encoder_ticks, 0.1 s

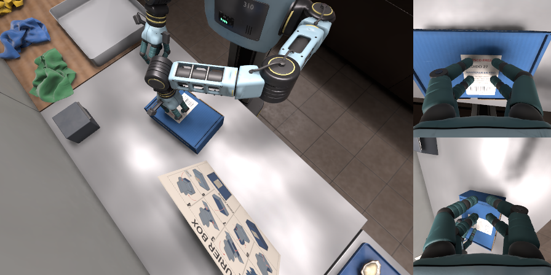R joints 114 61 -91 139 -92 91 80, 394 -179 1007, 41 -3 -91, -91 2 -41, 12, tips 19 -14 131, 19 14 131, -19 14 131, -19 -15 131. L joints 100 6 -97 74 -79 87 -28, 489 -36 928, 0 0 -100, -9 -100 0, 30, tips 18 23 131, 19 -23 131, -19 -23 131, -19 23 131. Torso joints 628. Base. Camera 680 253 1577, -24 -19 -95, -55 83 -2
3343,2743,1007,3635,997,3079,2953,12,19,-14,131,19,14,131,-19,14,131,-19,-15,131,3184,2113,947,2891,1146,3041,1731,30,18,23,131,19,-23,131,-19,-23,131,-19,23,131,628,0,0,2048

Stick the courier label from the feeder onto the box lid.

3346,2820,1013,3634,1008,3089,2879,13,19,-14,131,19,15,131,-19,15,131,-19,-15,132,3193,2162,948,3028,1144,3027,1817,30,18,24,131,19,-23,131,-19,-23,130,-19,24,131,628,0,0,2048
